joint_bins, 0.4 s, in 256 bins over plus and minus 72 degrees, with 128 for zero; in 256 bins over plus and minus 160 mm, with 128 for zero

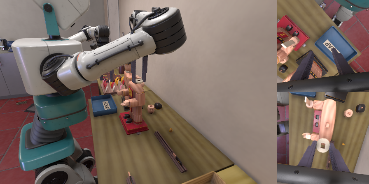R joints 123 43 -96 112 -61 97 -5, 371 -166 291, -1 -1 -100, 97 -25 -1, 39. L joints 109 29 -85 124 -68 93 -44, 305 76 237, 0 0 -100, -65 76 0, 57. Torso joints 337. Base. Camera -1 -704 518, 52 75 -41, 83 -56 1

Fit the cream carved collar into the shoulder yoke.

126 110 129 114 128 126 131 58 128 128 128 128 128 128 128 113 128 128 128 128
